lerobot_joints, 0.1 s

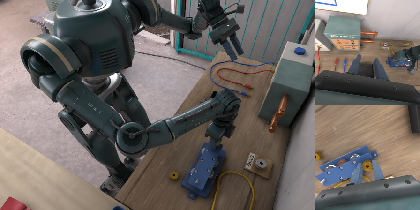R joints 68 6 -73 69 65 -95 69, 513 2 68, 0 0 -100, 18 98 0, 28. L joints 39 48 -13 133 -127 101 33, 461 250 280, 69 -14 -71, -20 -98 0, 38. Torso joints 374. Base. Camera 596 -517 768, -37 59 -72, 86 52 -2
{"right_j1.pos": 68.1, "right_j2.pos": 6.4, "right_j3.pos": -73.0, "right_j4.pos": 69.0, "right_j5.pos": 64.6, "right_j6.pos": -94.7, "right_j7.pos": 68.5, "right_grip.pos": 26, "left_j1.pos": 38.9, "left_j2.pos": 47.7, "left_j3.pos": -13.1, "left_j4.pos": 133.3, "left_j5.pos": -127.4, "left_j6.pos": 100.7, "left_j7.pos": 33.0, "left_grip.pos": 34, "t1.pos": 374.0, "forward.pos": 0.0, "left.pos": 0.0, "turn_left.pos": 0.0}

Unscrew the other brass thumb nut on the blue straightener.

{"right_j1.pos": 69.6, "right_j2.pos": 7.1, "right_j3.pos": -75.3, "right_j4.pos": 69.8, "right_j5.pos": 66.6, "right_j6.pos": -93.2, "right_j7.pos": 39.5, "right_grip.pos": 0, "left_j1.pos": 38.9, "left_j2.pos": 47.7, "left_j3.pos": -13.1, "left_j4.pos": 133.3, "left_j5.pos": -127.4, "left_j6.pos": 100.8, "left_j7.pos": 33.0, "left_grip.pos": 34, "t1.pos": 374.0, "forward.pos": -0.1, "left.pos": 0.0, "turn_left.pos": 0.0}
